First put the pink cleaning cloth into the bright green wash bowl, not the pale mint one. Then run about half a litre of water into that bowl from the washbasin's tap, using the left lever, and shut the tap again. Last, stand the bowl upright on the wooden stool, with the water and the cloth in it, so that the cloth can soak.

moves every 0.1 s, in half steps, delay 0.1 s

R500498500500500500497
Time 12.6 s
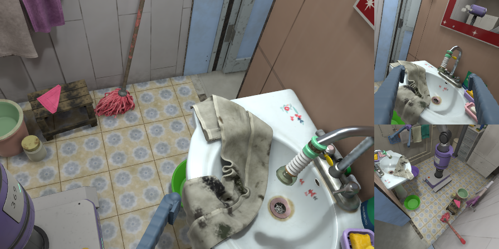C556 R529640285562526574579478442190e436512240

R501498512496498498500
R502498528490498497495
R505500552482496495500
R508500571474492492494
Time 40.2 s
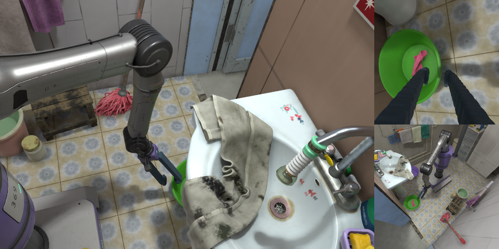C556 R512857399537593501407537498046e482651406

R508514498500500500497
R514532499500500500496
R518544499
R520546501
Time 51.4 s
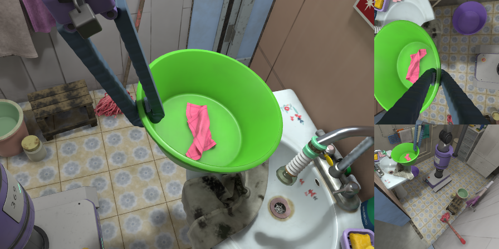C556 R489634340527596506406527478002e370478311

hold
R489496483500502500500
R476494467498506504500
R461492450497512510500
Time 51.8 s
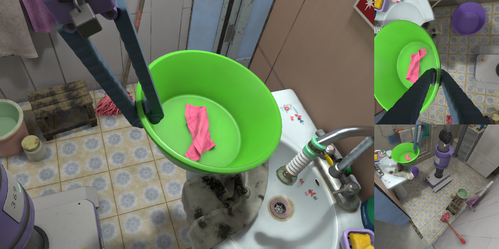C556 R488634339526596506406527478002e369478311

R450490439495514514500
R446490433495516516500
R452492433495516516500
R486500439495516520500
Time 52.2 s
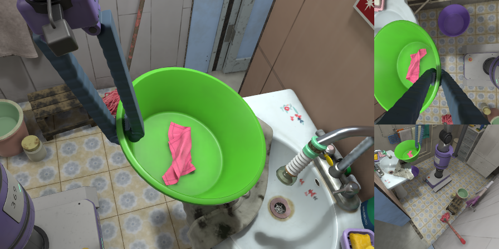C556 R478633327517599503402517487002e365478312

R523510445495516522500
R557518457495512520500
R568520470497508514500
R567520482498506506500
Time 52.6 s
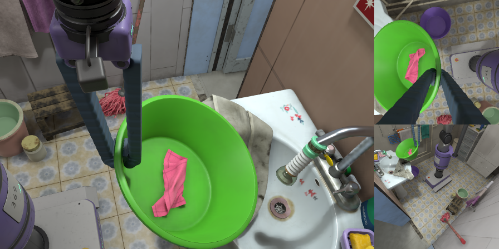C556 R482635315500600501400500498002e385478313

R565520490498504500500
R558520495
R556522499
R552524499500498494500
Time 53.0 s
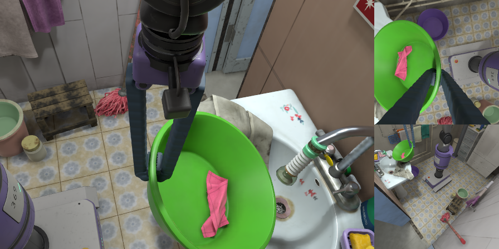C556 R496640313495600500400495501002e406480313

R552526501
R550530501500500492500
R550534501499500490500
R546534501499500490500
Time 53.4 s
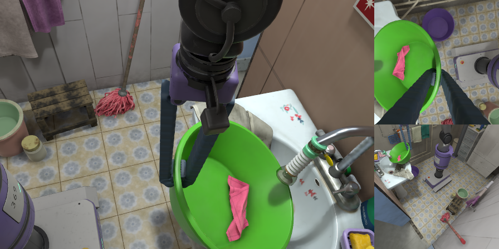C556 R507647313497600500400497500002e418483313

R546536503501500490500
R544536503501500490500
R542536500501500490500
R536528502500500492500
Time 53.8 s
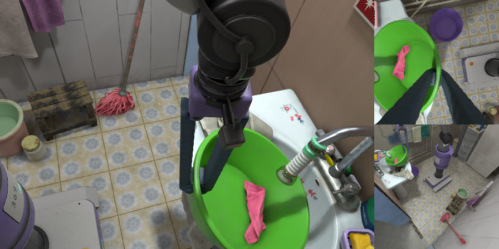C556 R517656313503600500400503500002e426486313

R528522500500500492500
R514510501
hold
hold
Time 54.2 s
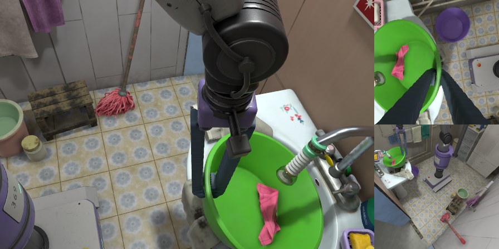C556 R524661314507600499400507500002e431488313

R498498498
hold
hold
R512500507500498502500
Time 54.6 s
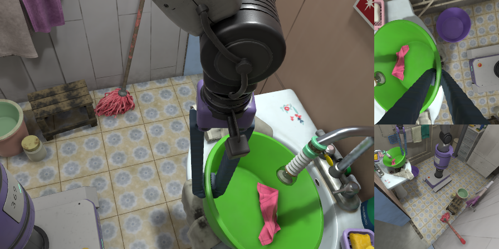C556 R524661313508600500400508500002e431488313

R523502511
R531508514502498500500
R529510514502498496500
R527514512500498492500
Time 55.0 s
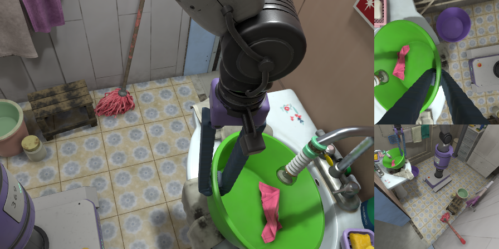C556 R528662315505600500400505498002e436490314

R523518511501498490500
R515524509501498488500
R510528507501498488500
R506528506501500490500
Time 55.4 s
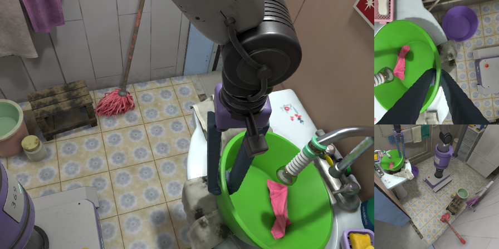C556 R533667318511599500401511497002e439491315

R504528502503500490500
R502526500502500492500
R498524500500500492500
R498524502498500492500
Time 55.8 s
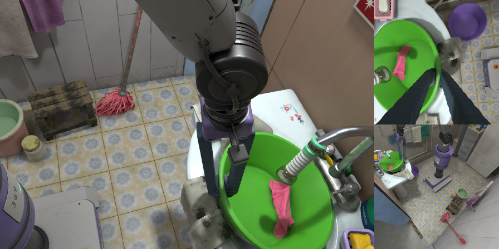C556 R535675318519598501402519496002e440492315

R496520502500500492500
R494510500
R496502498
hold
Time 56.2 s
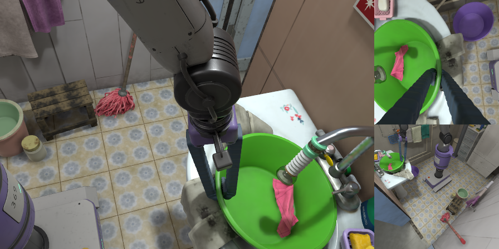C556 R534679319523597501403524496002e440492315

hold
R494498500500502502510
R492498500500502502516
R494496500
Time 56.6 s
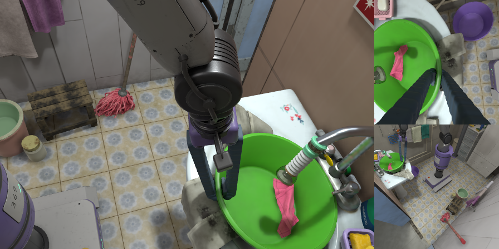C556 R534679319523597501403523496009e441492315

R496492500500500500508
R496490500
R498488498
R498488498
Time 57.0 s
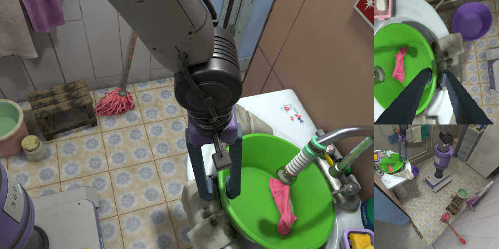C556 R533678319522598501403522496030e440492315

R496488500
hold
hold
hold
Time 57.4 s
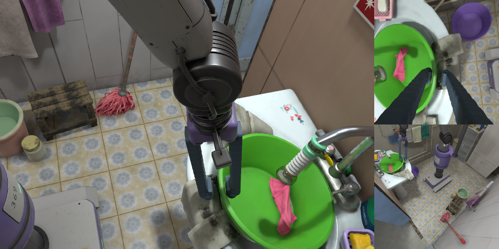C556 R533676319522597501403522496030e438491315

R500494500
R496478500
R490460499
R486434501498498500500
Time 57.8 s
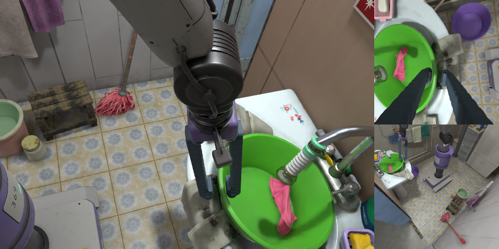C556 R533675319522598501403522496030e437491315

R488418505498492500500
R497424520494482502500
R508440531492474502500
R518460541490468503500
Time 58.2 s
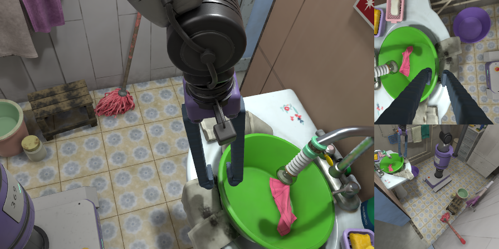C556 R531658322522597500403522487030e425485316

R520474541490466503500
R521482543492466502500
R521482543492466502500
R519480543492466502500
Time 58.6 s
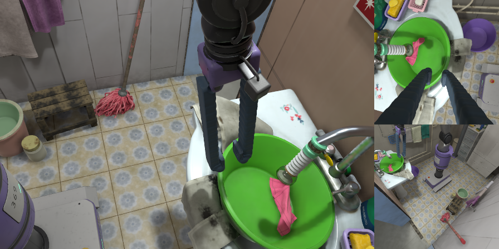C556 R535654330521598498408519464030e426486320

R519482545492466502497
R519482543492466502500
R519480543492464502500
R522484541492464500500
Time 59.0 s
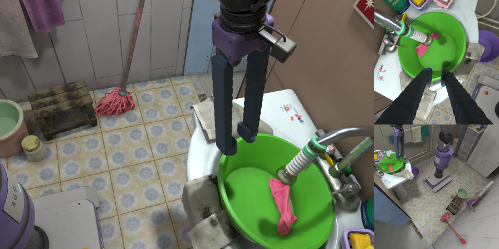C556 R540650339520598496420513441027e430488324

R524488535492466500500
R528490530492466500500
R535494522492466500500
R541500514490466497500
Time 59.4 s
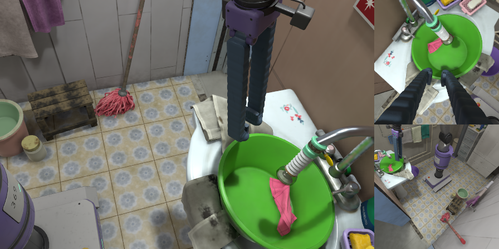C556 R545648347520598494439508421027e433490328

R546502509490466495500
R546506503490468495500
R550508497490468495500
R552510497490466495500
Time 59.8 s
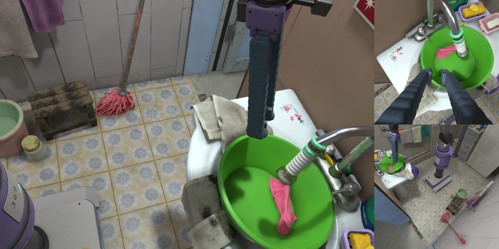C556 R555649349523597492460502408027e440493331

R554510495488466493500
R553508493488466493500
R552508495488468495500
R553508493486468495500
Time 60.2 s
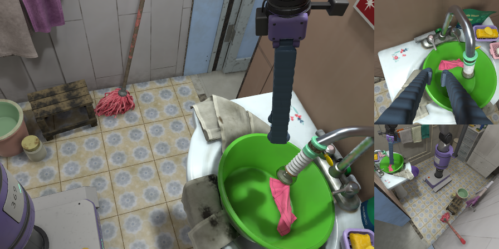C556 R567652348528596491485495401027e447497332

R553510493486468495500
R553506493486468495500
R551508491486468495500
R549508493486470495500
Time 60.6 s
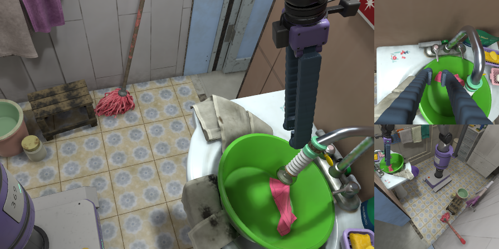C556 R579654347532594489509485402027e454501334

R543506493488474495500
R532502494490482497500
R520500495494488498500
hold
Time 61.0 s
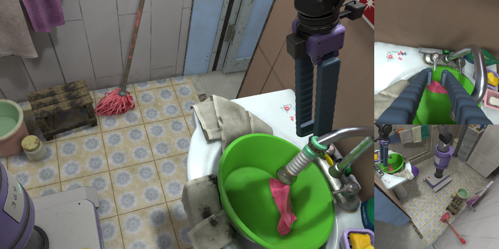C556 R588656346535593487527476407027e459505335

R502496498498498498500
hold
R498498500
hold
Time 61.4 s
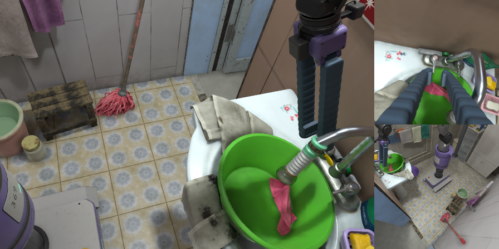C556 R590657346537592486530475408027e460505335

hold
R496496500
hold
hold
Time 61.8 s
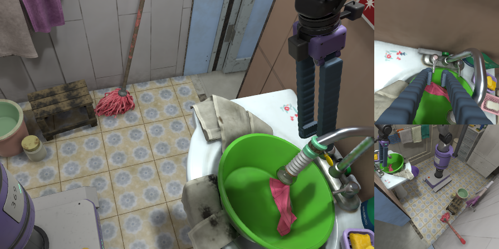C556 R589657345537592486530475408027e460505335

hold
R506510500
R514524503500500500497
R522534503
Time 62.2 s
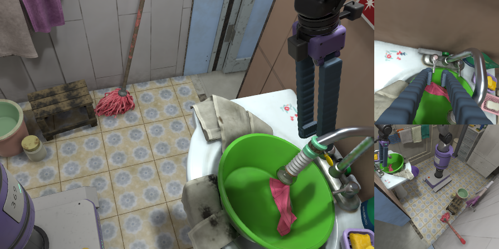C556 R590658346537592486530475408027e460506335

R522536505
R520536503
R520536501
R518534499
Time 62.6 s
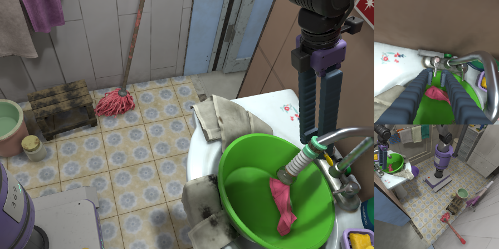C556 R594666347536592486530474408024e467511337

R514530499
R510526497
R510522495
R504512496
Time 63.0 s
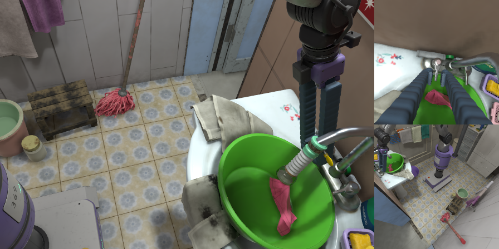C556 R598674346536592486530475408024e472516337

hold
hold
R500494500502500498476
hold
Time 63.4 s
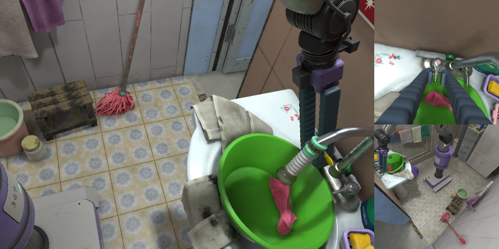C556 R599676346537592486530474408024e473517337

R498496500500500500500
hold
hold
hold
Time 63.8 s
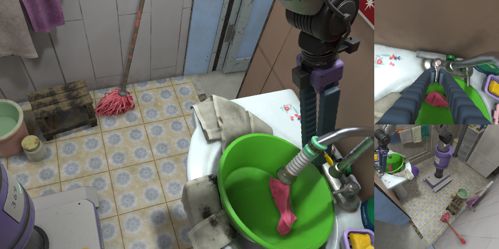C556 R599676346537592487529475408009e473517337

R498496498498504500500
R498494502498512500500
R496494506500522500500
R495494510500528498500
R497496514500532498500
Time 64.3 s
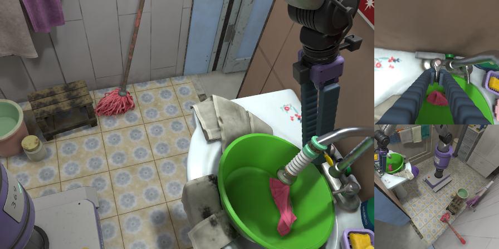C556 R599676347535592483520475405009e474518340

R497496516500534498500
R497496516502534498500
R499496516502532498500
R499496516502532498500
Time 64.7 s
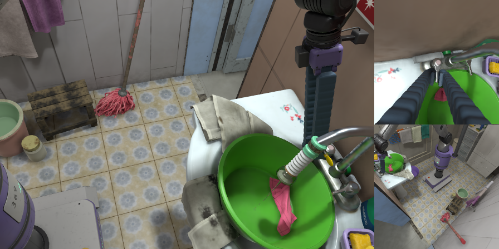C556 R598676350529592474495474403009e478524346

R501496516500534498500
R501496516500534498500
R503496516500534498500
R503496514502530498500
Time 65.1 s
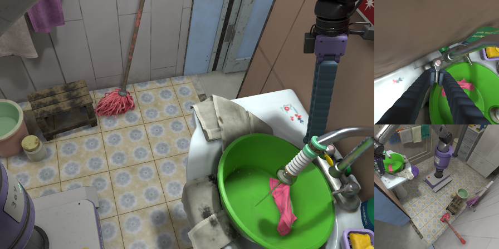C556 R599676353520592466466474409009e486536354

R503496512502526498500
R501496510500518498500
R502496508500512498500
R496496504499506510500
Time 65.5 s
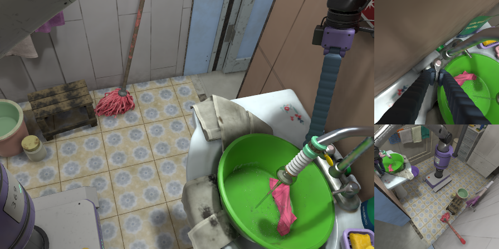C556 R599675355519591464449478417008e487539356

R504504502
hold
hold
hold
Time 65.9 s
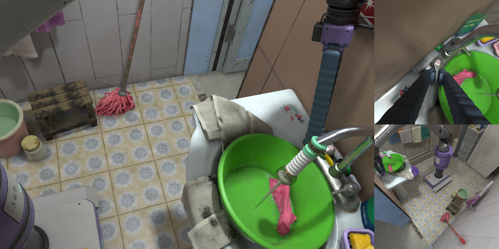C556 R599675356514592463448475418008e489542356

hold
hold
hold
hold
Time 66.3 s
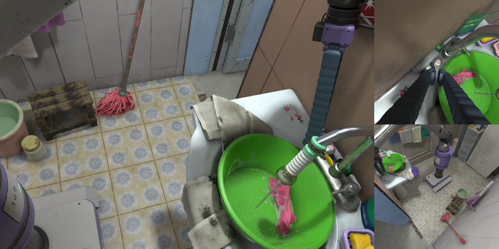C556 R599675356514592463448475418008e489542356

hold
hold
hold
hold
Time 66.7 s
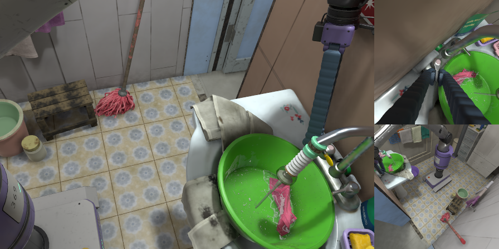C556 R599675356514592463448475418008e489542356

hold
hold
hold
hold
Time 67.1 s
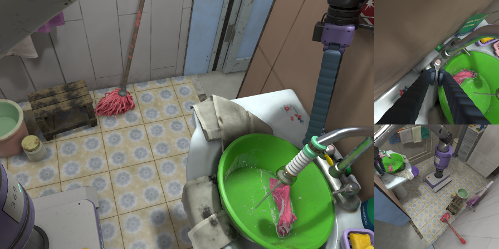C556 R599675356514592463448475418008e489542356

hold
hold
hold
hold
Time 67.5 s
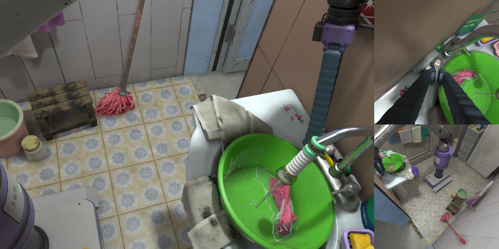C556 R599675356514592463448475418008e489542356

hold
hold
hold
hold
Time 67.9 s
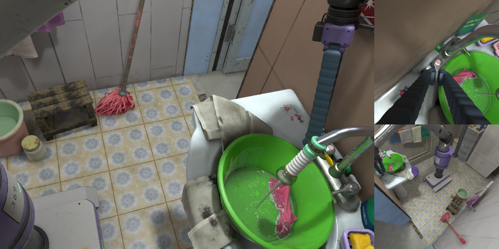C556 R599675356514592463448475418008e489542356

hold
hold
hold
hold
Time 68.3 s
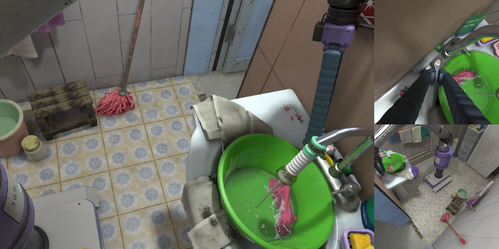C556 R599675356514592463448475418008e489542356

hold
hold
hold
hold
